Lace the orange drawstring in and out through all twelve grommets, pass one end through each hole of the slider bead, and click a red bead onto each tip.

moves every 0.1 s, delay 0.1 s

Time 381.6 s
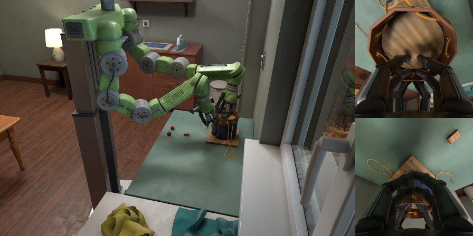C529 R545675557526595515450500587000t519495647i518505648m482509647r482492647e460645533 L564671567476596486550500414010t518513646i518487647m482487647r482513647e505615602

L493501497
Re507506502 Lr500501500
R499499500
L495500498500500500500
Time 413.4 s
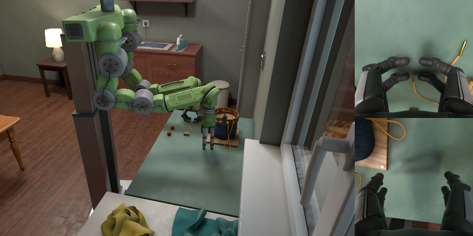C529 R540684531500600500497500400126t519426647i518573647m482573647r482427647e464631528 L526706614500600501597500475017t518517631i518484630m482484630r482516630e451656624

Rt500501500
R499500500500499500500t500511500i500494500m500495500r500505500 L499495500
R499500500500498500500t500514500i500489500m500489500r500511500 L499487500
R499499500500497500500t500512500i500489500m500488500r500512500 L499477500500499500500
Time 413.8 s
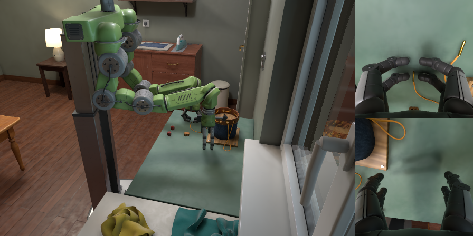C529 R540684531500600500498500400126t519428647i518573647m482572647r482428647e464631528 L526706614500600501597500475017t518517631i518484630m482484630r482516630e451656624

R499499500500496500500t500508500i500489500m500489500r500511500 L499468500500496500500
R499499500500496500500t500506500i500489500m500489500r500511500 L501468502500489500500
R498499500500496500500t500505500i500489500m500489500r500511500 L504479504500478500500
R499499501500495500500t500505500i500489500m500489500r500511500 L507489505500469501500
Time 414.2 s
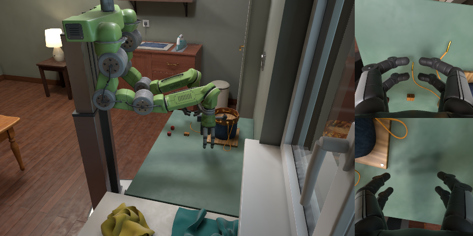C529 R540684531500600500503500400099t519442647i518558647m482557647r482443647e464631528 L526695614501600500598499482017t518517631i518484630m482484630r482516630e452652624

R499500501500494500500t500506500i500489499m500489498r500511498 L508493506499465501500
R500500500500493500500t500507500i500489495m500489493r500512493 L508493506500464500500
R499499500500492500500t500508500i500488490m500488488r500512488 L507493506500465500500
R499499500500492499500t500508497i500488485m500488486r500512486 L506493506500465500500
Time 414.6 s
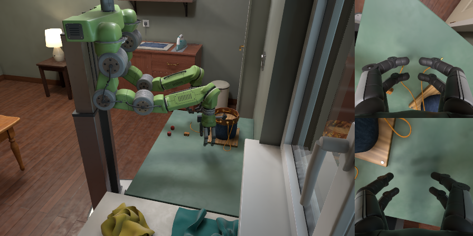C529 R540684531499600500512500401075t519451647i518541644m482541643r482460643e464631528 L530691616500600500594500534017t518517631i518484630m482484630r482516630e455647624

R498499500500491499500t500509493i500489488m500489490r500511490 L506493506500465499500
R498499500500491500500t500509490i500490493m500489495r500510495 L507493506500465499500
R499499500500491500500t500510488i500490498m500490499r500510499 L507492506500465500500
R500500500500491500500t500511491i500488500m500488500r500512500 L508492506500465500500
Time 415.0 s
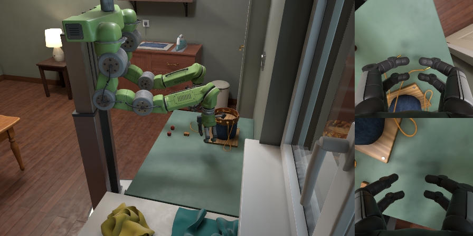C529 R540684531500600500523500403052t519461640i518529631m482528631r482472631e463632528 L533689619500600500571500570017t518517631i518484630m482484630r482516630e458643624

R500500500500490500500t500509494i500488500m500489500r500511500 L507493506500465500500
R499499500500490500500t500507498i500495500m500495500r500505500 L507493506500465500500
R498499500500490500500t500507499i500495500m500496500r500504500 L507493506500465500500
R498499500500490500500t500510500 L507493506501465500500
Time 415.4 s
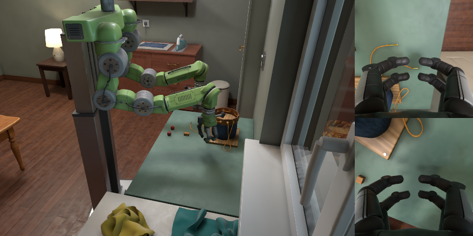C529 R540684531500600500537500407027t519473631i518516631m482516631r482484631e464632528 L536686621500600500528500596017t518517631i518484630m482484630r482516630e461639625

R499500500500490500500t500502499i500497499m500497499r500503499 L507492506501465500500
R500500500500491500500t500507497i500488494m500488494r500512494 L507492506500465499500
R499500499500491500500t500503500i500499500m500499500r500501500 L507493506500465499500
R499499499500492500500t500505501i500502501m500502501r500498501 L507493506500465500500
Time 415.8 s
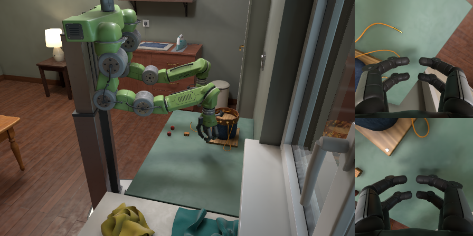C529 R540684531500600500550500414011t519482629i518509628m482509628r482491628e464633528 L540683624500600500473500596017t518517631i518484630m482484630r482516630e463634625

R499499500500492500500t500503502 L507492506500465500500
R499499500500493500500m500503501r500497501 L507493506500465500500
R499499500500493500500t500501500 L507493505500464499500
R499499500500493500500 L507492505500465499500
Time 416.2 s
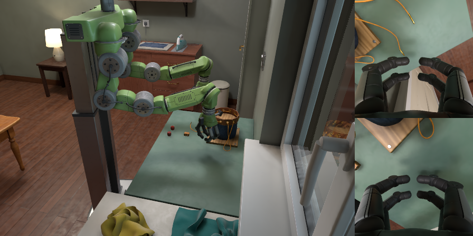C529 R540684531500600500560500420011t519486631i518513630m482513630r482487630e464633528 L543680626499600500430500571017t518517631i518484630m482484630r482516630e466630626

R499499500500495500500 L506493506500465500500
R499500500500496500500 L506493506500466500500
R499500500500496500500 L506493505500469500500
R499499500500497500500 L505494504500475500500
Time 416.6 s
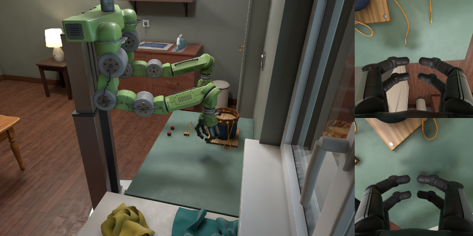C529 R540684531500600500566500425012t519486631i518513630m482514630r482486630e464633528 L546677629500600500404500529017t518517631i518484630m482484630r482516630e469625626

R499499500501497500500 L503496503500481499500
R499499500501497499500 L502497502500488499500
R499499500500498499500 L500498501
L499499500500499500500
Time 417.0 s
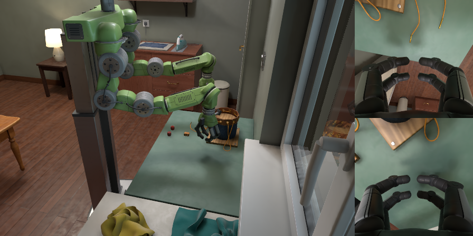C529 R540684531500600501569501427012t519486631i518513630m482514630r482486630e464634528 L548676630500600500400500507017t518517631i518484630m482484630r482516630e471623627

R499500500
hold
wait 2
L499499500 B493499491
B481497474
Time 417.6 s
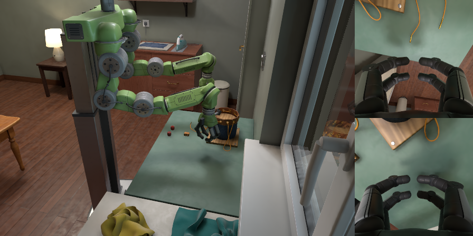C529 R540684531500600500569500428012t519486631i518513630m482514630r482486630e464634528 L548676630500600500400500506017t518517631i518484630m482484630r482516630e471622627

B467494455
B459493444
B455492440
B459493445
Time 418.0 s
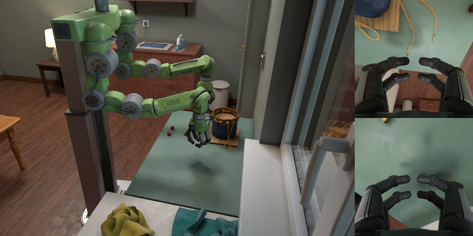C529 R524684517500600500561500421012t519486631i518513630m482514630r482486630e446634522 L542676614500600500401500516017t518517631i518484630m482484630r482516630e464622619

B469494457
B484497477
hold
hold
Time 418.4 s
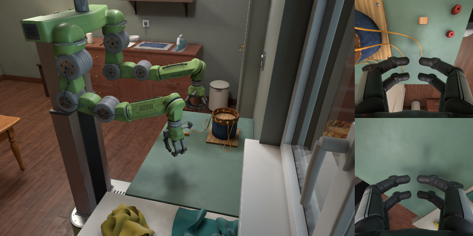C529 R500683501501600501551500414012t519486631i518513630m482514630r482486630e427634517 L530675596501600500404501529017t518517631i518484630m482484630r482516630e457622611

hold
hold
hold
hold
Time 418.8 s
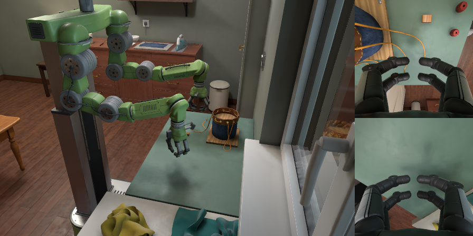C529 R503684502500600500551500414012t519486631i518513630m482514630r482486630e427634517 L533677597499600500404499528017t518517631i518484630m482484630r482516630e457622611

hold
hold
hold
hold
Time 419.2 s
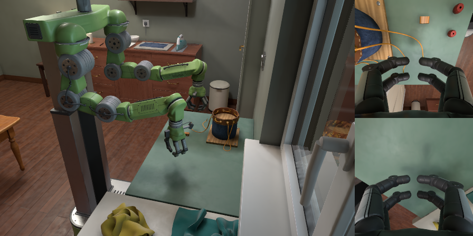C529 R502684502500600500551500414012t519486631i518513630m482514630r482486630e427634517 L532676597500600500404500528017t518517631i518484630m482484630r482516630e457622611

L494507502
L488517504
L483529506
L480535507
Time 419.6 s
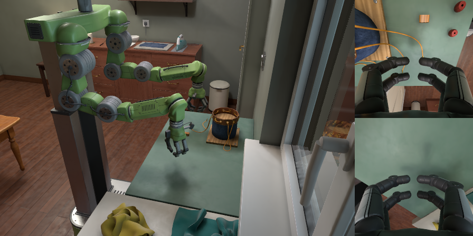C529 R502684502500600500551500414012t519486631i518513630m482514630r482486630e427634517 L530680597500600500404500528017t518517631i518484630m482484630r482516630e455624612

L481537507
L485534506500499500500
L491527503
L496520501
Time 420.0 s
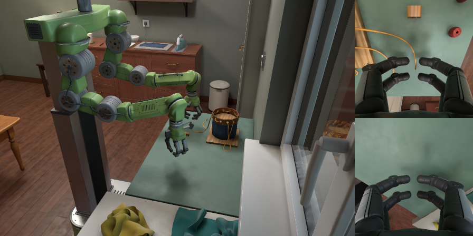C529 R502684502500600500551500414012t519486631i518513630m482514630r482486630e427634517 L524692600500600500404500528017t518517631i518484630m482484630r482516630e447631614

L499511500
L499504500
hold
hold
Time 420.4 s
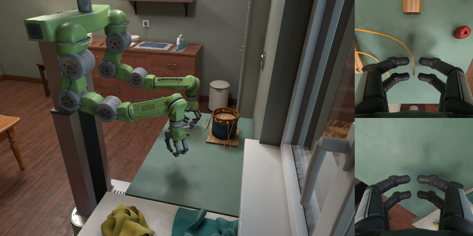C529 R502684502500600500551500414012t519486631i518513630m482514630r482486630e427634517 L523700600500600500404500527017t518517631i518484630m482484630r482516630e447634614

L499500500
hold
hold
hold
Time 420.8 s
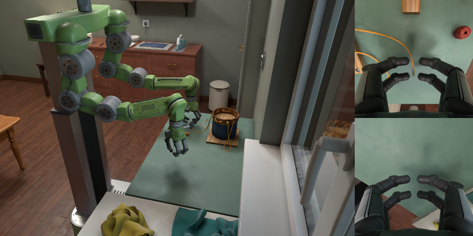C529 R502684502500600500551500414012t519486631i518513630m482514630r482486630e427634517 L522700600500600500404500527017t518517631i518484630m482484630r482516630e446634614

L499506499
L499513498
L498514498
L499511499
L499508500
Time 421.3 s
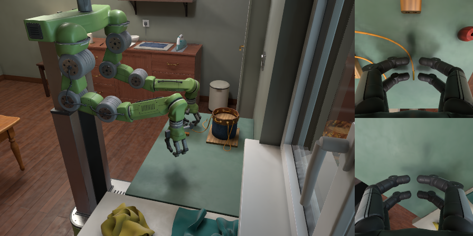C529 R502684502500600500551500414012t519486631i518513630m482514630r482486630e427634517 L522703600499600500404500528017t518517631i518484630m482484630r482516630e447635614

L499507500
L499504500
hold
hold
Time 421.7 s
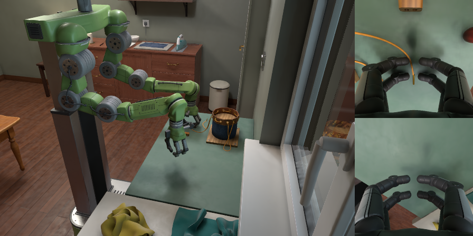C529 R502684502500600500551500414012t519486631i518513630m482514630r482486630e427634517 L522707599500600500404500527017t518516631i518484630m482484630r482516630e447636613

Lt500495500i500505500m500505500r500495500
hold
Lt500495500
Lt500497500i500505500m500505500r500495500
Lt500497500
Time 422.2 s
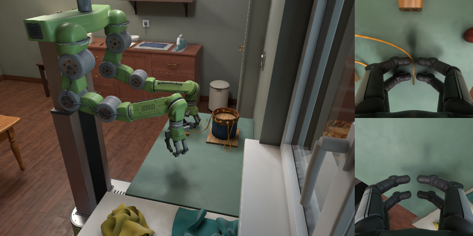C529 R502684502500600500551500414012t519486631i518513630m482514630r482486630e427634517 L522707599500600500404500528007t518511630i518488630m482488630r482512630e447636614

Lt500497500i500504500m500504500r500496500
Lt500497500i500505500m500504500r500495500
Lt500496500m500504500
Lt500496500i500505500m500499500r500501500
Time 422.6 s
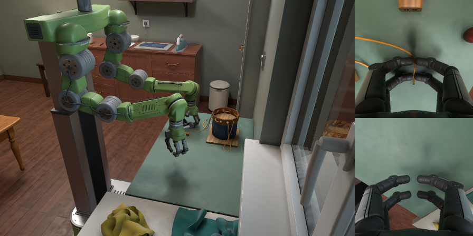C529 R502684502500600500551500414012t519486631i518513630m482514630r482486630e427634517 L522707599500600500404500527000t518508630i518492630m482492630r482508630e447636614

Lt500495500i500505500
Lt500500499i500501499m500501499r500499499
Lt500498498i500505497m500505498r500495498
Lt500496496i500506495m500507497r500493497
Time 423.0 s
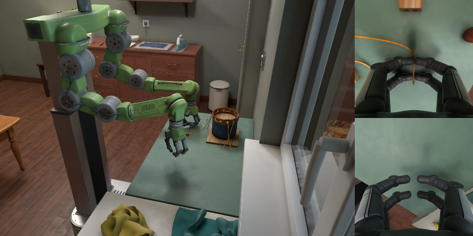C529 R502684502500600500551500414012t519486631i518513630m482514630r482486630e427634517 L522707599500600500404500528000t518507632i518493632m482492630r482508630e447636614

Lt500496497
hold
Li500506497
Lt500496498
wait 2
L499498500t500494496i500510494m500510495r500490495
L499494500t500491494i500514491m500514492r500486492
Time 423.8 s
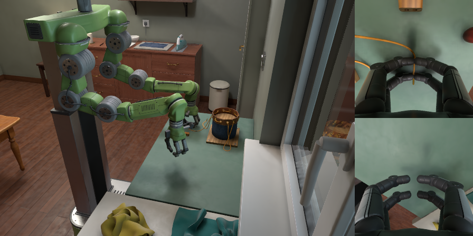C529 R502684502500600500551500414012t519486631i518513630m482514630r482486630e427634517 L522707599500600500404500527000t518507631i518494631m482492630r482508630e447636614

L499492500i500515491m500515491r500485491
L500491500t500490493i500515490m500515490r500485490
L499490500i500516489m500516489r500484489
L499488500t500489492m500517488r500483488
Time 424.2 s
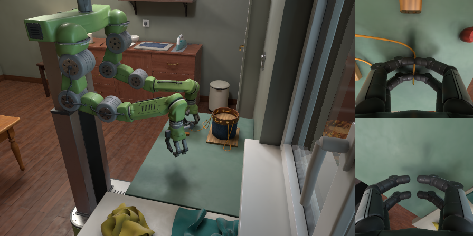C529 R502684502500600500551500414012t519486631i518513630m482514630r482486630e427634517 L522705599500600500404500527000t518507631i518494631m482493631r482508631e447635614

L499486500
L499486500
L499490500
hold
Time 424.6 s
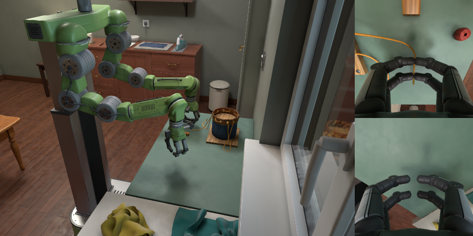C529 R502684502500600500551500414012t519486631i518513630m482514630r482486630e427634517 L522700599500600500404500527000t518507631i518494631m482493631r482508631e446633614

hold
hold
R500500503500494500500 L504493506500497500500
R500500507501488499500 L509487513501495500500
